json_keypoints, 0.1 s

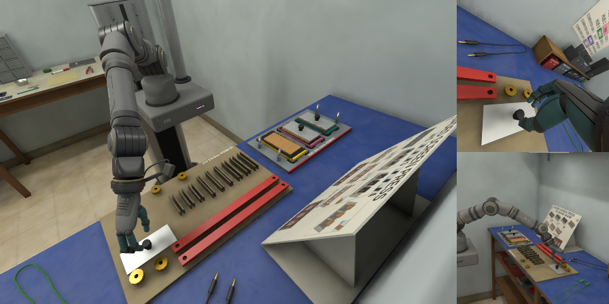R 604 -298 845, 0 0 -100, 69 -72 0, 30, tips 12 18 105, 20 61 106, 6 61 105. Base. Camera 941 -258 1288, -65 41 -64, 59 80 -9
{"arm": {"points": [604.2, -298.3, 964.7, 586.6, -280.0, 844.8, 621.5, -316.1, 844.6], "thumb": [12.5, 17.8, 104.6], "index": [20.0, 60.5, 105.7], "middle": [5.8, 60.7, 105.2]}, "base": [0.0, 0.0, 0.000]}

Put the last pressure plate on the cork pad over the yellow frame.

{"arm": {"points": [603.5, -297.7, 957.3, 585.8, -279.0, 837.4, 620.8, -315.8, 837.3], "thumb": [12.7, 17.8, 104.6]}, "base": [0.0, -0.2, 0.000]}
